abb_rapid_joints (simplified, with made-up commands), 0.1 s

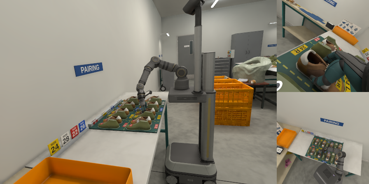R joints 2 60 47 98 0 28 -60, 339 351 29, -26 0 -96, -1 100 0, 45, tips 13 8 105, 18 64 105, 3 67 106. Torso joints 586. Base. Camera 92 1368 464, 27 -93 -24, -96 -26 -9
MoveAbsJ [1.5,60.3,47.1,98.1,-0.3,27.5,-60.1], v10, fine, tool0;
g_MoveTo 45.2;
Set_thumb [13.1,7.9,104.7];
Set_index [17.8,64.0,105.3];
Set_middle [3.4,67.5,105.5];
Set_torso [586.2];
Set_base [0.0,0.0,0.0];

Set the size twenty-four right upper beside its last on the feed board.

MoveAbsJ [1.4,60.5,47.0,98.0,-0.4,27.3,-60.1], v20, fine, tool0;
g_MoveTo 30.3;
Set_thumb [13.3,15.4,104.2];
Set_index [17.3,59.5,104.9];
Set_middle [3.9,65.0,105.0];
Set_base [-0.1,-0.2,0.0];
